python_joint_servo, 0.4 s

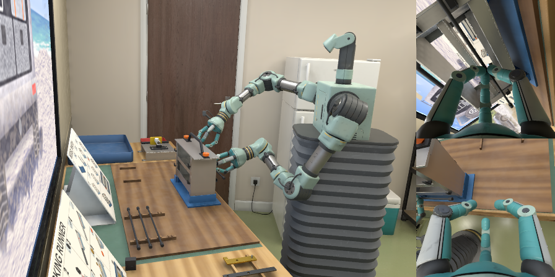R joints 104 48 -131 96 108 -17 136, 621 -217 165, 50 50 -71, 6 -84 -54, 38, tips 0 -27 146, 23 14 146, -24 14 146. L joints 21 -4 -52 102 -18 -113 99, 539 40 122, 87 39 -31, -28 -12 -95, 2, tips 0 12 147, 6 -4 146, -5 -4 146. Torso joints 452. Base. Camera 418 1550 611, 10 -97 -23, -99 -11 4
right.servo_j([1.821, 0.836, -2.285, 1.669, 1.890, -0.289, 2.379])
right.gripper.move(0.038)
right.move_thumb(0.000, -0.027, 0.146)
right.move_index(0.023, 0.014, 0.146)
right.move_middle(-0.024, 0.014, 0.146)
left.servo_j([0.369, -0.072, -0.914, 1.778, -0.318, -1.964, 1.723])
left.gripper.move(0.002)
left.move_thumb(0.000, 0.012, 0.147)
left.move_index(0.006, -0.004, 0.146)
left.move_middle(-0.005, -0.004, 0.146)
torso.move(0.452)
base.move(0.000, 0.000, 0.000)

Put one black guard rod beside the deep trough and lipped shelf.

right.move_thumb(0.000, -0.026, 0.146)
right.move_middle(-0.024, 0.015, 0.146)
left.servo_j([0.396, -0.057, -0.893, 1.755, -0.302, -1.929, 1.722])
left.gripper.move(0.000)
left.move_thumb(0.000, 0.002, 0.142)
left.move_index(-0.005, 0.003, 0.138)
left.move_middle(0.006, 0.003, 0.138)
